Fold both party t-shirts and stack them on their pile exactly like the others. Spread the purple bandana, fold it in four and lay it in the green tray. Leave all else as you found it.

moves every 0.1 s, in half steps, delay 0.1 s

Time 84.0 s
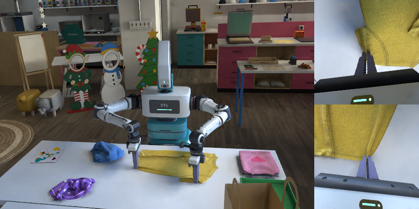C521 R461745621500600500485500401005e405673671 L545744582500600500537500593005e590670641

hold
hold
R500504503499500502500 L502500504500500500500
R500502503496500502500 L502492507498498499500
R500498503494500501500 L503480510497496500500
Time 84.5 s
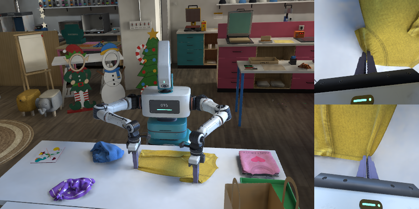C521 R461745621500600499485499401005e404673671 L545744582500600500537500593005e591670641

R499496504492500501500 L502468514497494500500
R501492506489500501500 L504462518497494500500
R501490506489500501500 L503462522497494500500
R501490506489500501500 L503462525498492503500
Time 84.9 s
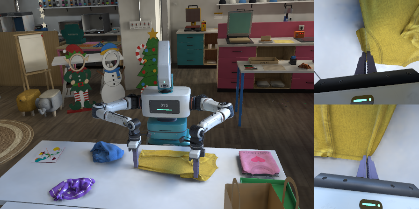C521 R461743622499600492485492401005e402672673 L546737586500600498533502594005e595667643

R502490507489500501500 L503464528499492502500
R502490507488500503500 L505468532497494500500e526476518
R501492508489500501500 L504472534497494500500
R500492510489500501500 L504474536499494502500
